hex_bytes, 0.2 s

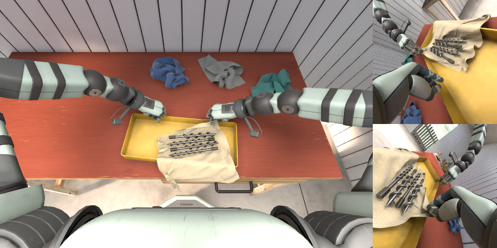R 98 593 324, -24 96 15, -97 -25 5, 0, tips 11 37 102, 18 40 105, 3 41 106, -11 38 102. L -113 595 339, 0 99 13, -100 -1 7, 0, tips 10 -35 100, 23 -47 107, 2 -45 105, -11 -46 103. Base. Head 0 62. Camera 1515, 0 88 47, 100 0 0

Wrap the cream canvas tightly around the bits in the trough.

800800800800800800FFF8008008008008008008008008008008008008A97D38127F986679A97680086A80A7EE7848088027B27EF80B7D87F3800800800800800
